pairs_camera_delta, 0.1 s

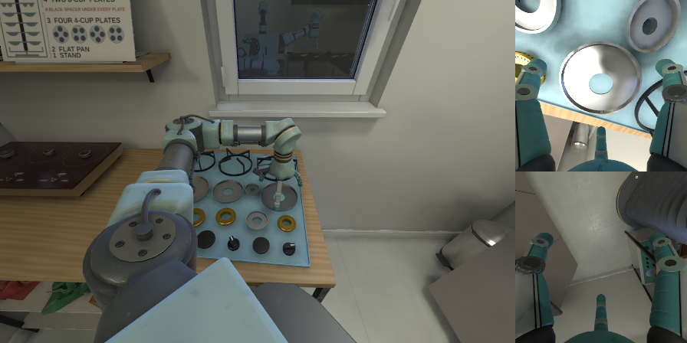R 451 276 67, 0 76 64, -64 -50 59, 142, tips 0 -82 147, 71 41 147, -71 41 147. L 82 70 711, 0 76 65, -76 -42 50, 142, tips 0 89 143, 77 -44 143, -77 -44 143. Base. Head 50 40. Camera 559, 0 -76 -65

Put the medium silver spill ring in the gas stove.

R: position x=+0 y=+0 z=+0 rotation rx=+0.1 ry=+0.0 rz=+0.0 | L: position x=-1 y=+21 z=+15 thumb thumb_x=+0 thumb_y=-3 thumb_z=+2 index index_x=-2 index_y=+1 index_z=+1 middle middle_x=+2 middle_y=+1 middle_z=+1 | base forward=+0 left=+0 turn_left=+0.0
